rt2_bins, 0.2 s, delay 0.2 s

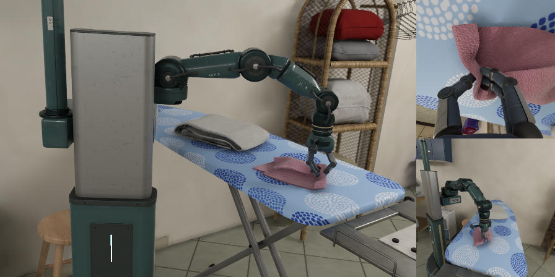R 11 -597 936, 5 -5 -100, 50 86 -2, 3, tips 0 -20 121, 10 -2 121, -10 -3 121. Camera -1167 -163 1385, 95 -8 -29, -6 -100 6

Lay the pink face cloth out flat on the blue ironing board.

0 128 128 128 128 128 128 152 128 128 128 128 129 128 128 130 128
